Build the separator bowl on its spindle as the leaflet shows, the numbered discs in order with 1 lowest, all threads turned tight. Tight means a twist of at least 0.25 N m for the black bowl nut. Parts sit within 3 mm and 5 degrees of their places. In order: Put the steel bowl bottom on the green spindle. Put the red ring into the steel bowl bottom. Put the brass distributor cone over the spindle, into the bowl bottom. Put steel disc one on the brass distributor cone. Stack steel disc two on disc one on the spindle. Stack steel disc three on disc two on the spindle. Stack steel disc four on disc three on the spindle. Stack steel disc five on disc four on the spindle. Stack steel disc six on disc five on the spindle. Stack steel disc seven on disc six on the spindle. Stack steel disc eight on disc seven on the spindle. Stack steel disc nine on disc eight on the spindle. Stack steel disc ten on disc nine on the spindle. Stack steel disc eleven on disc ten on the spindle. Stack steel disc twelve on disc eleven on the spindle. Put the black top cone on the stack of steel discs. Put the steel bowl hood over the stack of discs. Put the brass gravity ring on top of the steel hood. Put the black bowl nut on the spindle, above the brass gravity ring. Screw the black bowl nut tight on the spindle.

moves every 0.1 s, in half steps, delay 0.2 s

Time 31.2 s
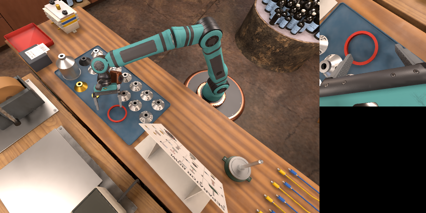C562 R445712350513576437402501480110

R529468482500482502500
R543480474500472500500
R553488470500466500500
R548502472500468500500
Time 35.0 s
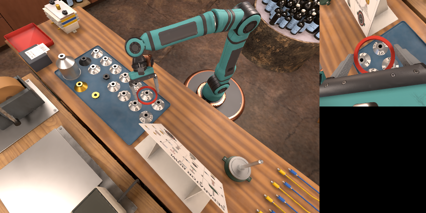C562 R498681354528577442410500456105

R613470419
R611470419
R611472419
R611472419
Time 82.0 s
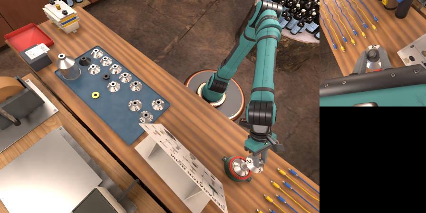C562 R613672276529575441410500455031

R502598502
R502596502
R502574502
R500546502
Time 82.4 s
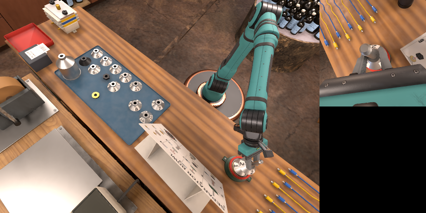C562 R613688276529577442410500455031

hold
R500504502
hold
hold
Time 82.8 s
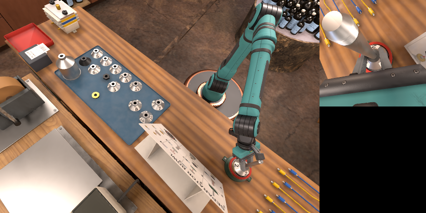C562 R613698275529576442410500456031

R502500502500500500524
hold
hold
hold
R495494515
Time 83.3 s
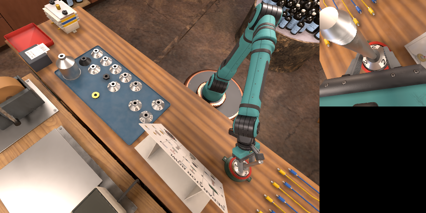C562 R613698275529577442410500456055

R485492534
R466488561
R443486585
R421486595
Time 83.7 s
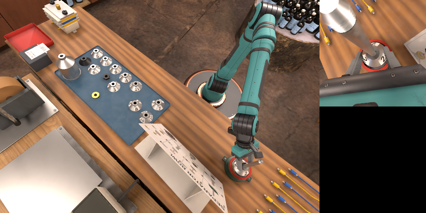C562 R612698278529577443410500455055

R405492592
R394496584500498502500
R387502578
R384502575
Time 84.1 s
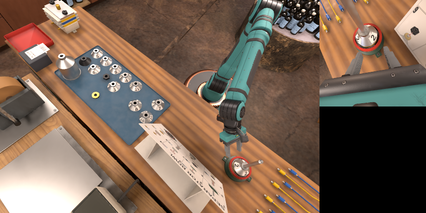C562 R598696293529576442411500455055

R383502575502500500500
R384500573
R384500573
R383500572500500500500
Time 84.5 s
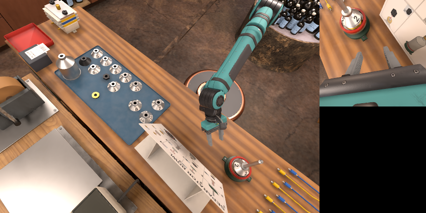C562 R579697306530576443411500454055

R383502574
R383502574500498502500
R383502574
R382502573
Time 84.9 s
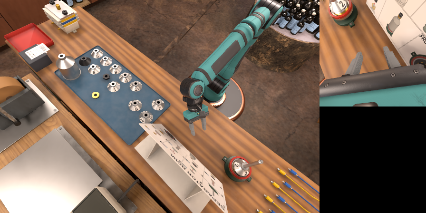C562 R559698318530576442411500454055

R382502573
R382502573502500500500
R383502571
R382502573
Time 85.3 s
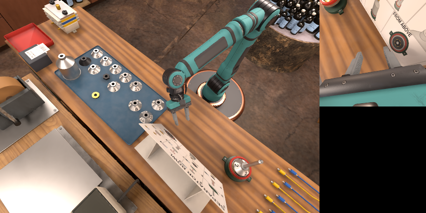C562 R539698330530576443412500453055

R382502573500498500500
R384502573
R384502573
R385502572
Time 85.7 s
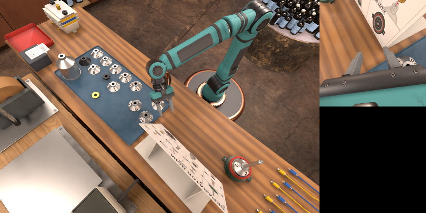C562 R519699343531576443412500453055

R383502572
R383502572
R383504572
R385502572500498500500
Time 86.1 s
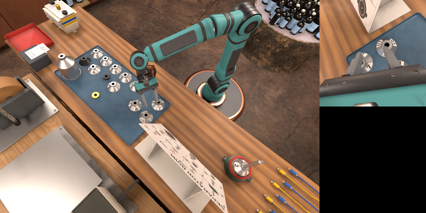C562 R499699355531576443412500452055

R385502572
R387502572
R386502571
R388502572
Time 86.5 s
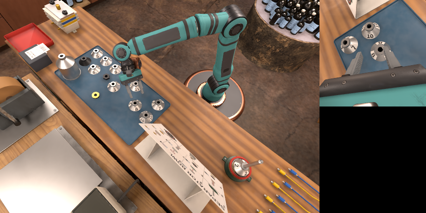C562 R479700367532576443413500451055

R386502571
R391506568
R398512564500498502500
R417522552
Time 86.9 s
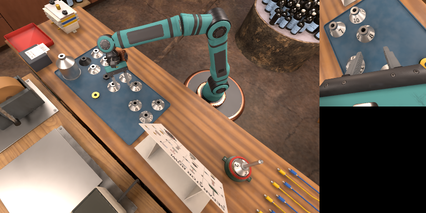C562 R459701380532576443413500451055

R446530534
R473528516
hold
hold
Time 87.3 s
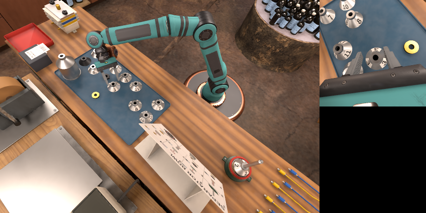C562 R446705388532576443413500451055

R502498500
hold
hold
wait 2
R505496497
